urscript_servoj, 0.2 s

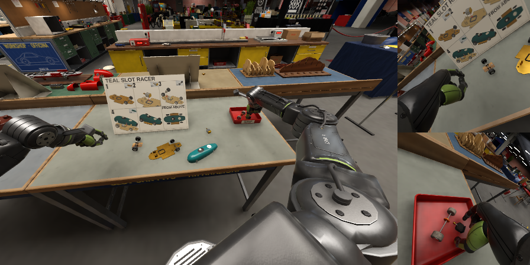R joints 70 65 -76 55 52 -63 66, 524 -664 26, 1 0 -100, 40 -92 0, 29, tips 16 16 124, 16 78 125, 7 43 70, -10 41 61, -21 39 56. L joints 81 39 -78 92 62 -66 35, 589 136 116, 0 1 -100, -94 34 0, 0, tips 33 -78 94, 29 -110 121, 6 -41 64, -10 -38 58, -22 -38 54. Torso joints 415. Base. Head -30 43. Camera 95 -44 529, 63 -37 -69, -50 -86 0
servoj([1.2215, 1.1362, -1.3220, 0.9579, 0.9041, -1.0974, 1.1551]) # right
rq_move(177) # right
set_thumb([0.016, 0.016, 0.124]) # right
set_index([0.016, 0.078, 0.125]) # right
set_middle([0.007, 0.043, 0.070]) # right
set_ring([-0.010, 0.041, 0.061]) # right
set_little([-0.021, 0.039, 0.056]) # right
servoj([1.4220, 0.6756, -1.3566, 1.6039, 1.0887, -1.1559, 0.6181]) # left
rq_move(255) # left
set_thumb([0.033, -0.078, 0.094]) # left
set_index([0.029, -0.110, 0.121]) # left
set_middle([0.006, -0.041, 0.064]) # left
set_ring([-0.010, -0.038, 0.058]) # left
set_little([-0.022, -0.038, 0.054]) # left
set_torso([0.415])
set_base([0.000, 0.000, 0.0000])
set_head([-0.5281, 0.7561])

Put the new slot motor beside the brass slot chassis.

set_thumb([0.015, 0.016, 0.124]) # right
set_index([0.016, 0.077, 0.125]) # right
set_middle([0.007, 0.044, 0.074]) # right
set_ring([-0.010, 0.040, 0.062]) # right
set_little([-0.021, 0.039, 0.058]) # right
set_thumb([0.033, -0.079, 0.095]) # left
set_middle([0.006, -0.041, 0.063]) # left
set_little([-0.022, -0.037, 0.055]) # left
set_base([0.000, 0.000, 0.0003])
